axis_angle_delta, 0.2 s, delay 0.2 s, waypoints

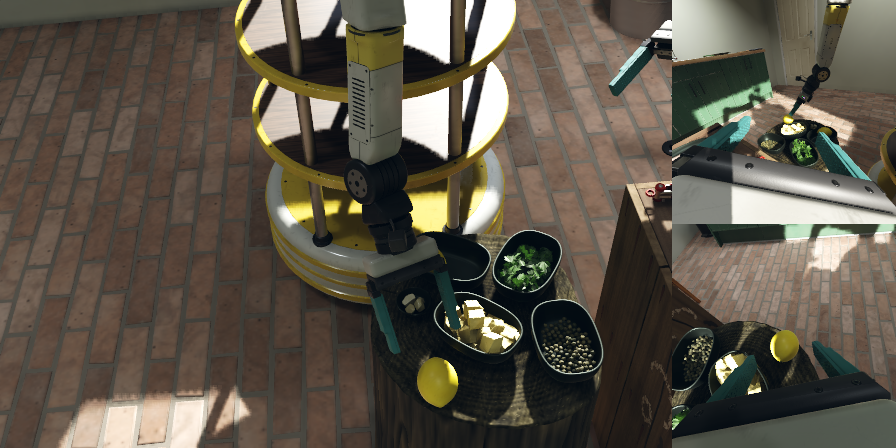R 729 25 107, 56 21 -80, 35 -94 -1, 94. L 450 417 326, 63 -72 -28, -77 -53 -36, 110. Camera 1503 -48 1166, -70 -4 -72, 3 100 -9

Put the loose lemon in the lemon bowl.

right position: 0.4 0.2 -0.6; rotation: -0.95 -0.13 -0.27 0.1
left rotation: 0.53 -0.83 -0.17 0.1
